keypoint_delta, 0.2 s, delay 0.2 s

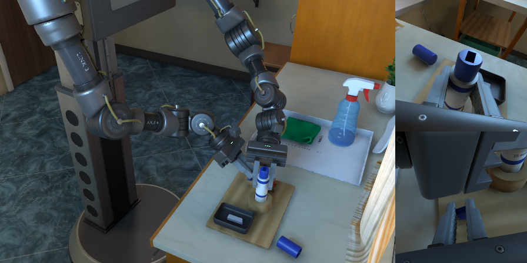R 163 777 896, 70 62 -35, -45 0 -89, 14. L 178 723 786, -21 36 -91, -97 0 22, 31. Base. Camera 827, 0 57 82, 100 0 0

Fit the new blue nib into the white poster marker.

R489475493493500488506500513 L500500500530500493470500507
